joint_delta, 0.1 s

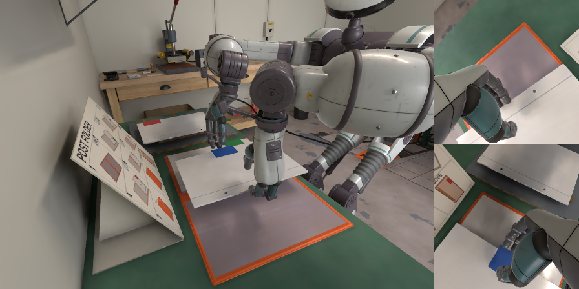R joints 134 31 -95 104 -96 86 -12, 764 11 90, 22 56 -80, 6 -82 -57, 40, tips 21 28 153, 30 88 154, 5 89 155. L joints 127 51 -87 94 96 -94 124, 775 234 88, -14 -64 -76, -9 -75 65, 41, tips 21 -28 153, 30 -88 155, 6 -89 155. Torso joints 286. Base. Camera 1053 632 434, -37 -81 -46, -90 44 -5

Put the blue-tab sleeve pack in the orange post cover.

R498545501526500489484485t500500500i500500500m501480494 L495469505513510512541485t500500500i500507499m500514496 B500500500
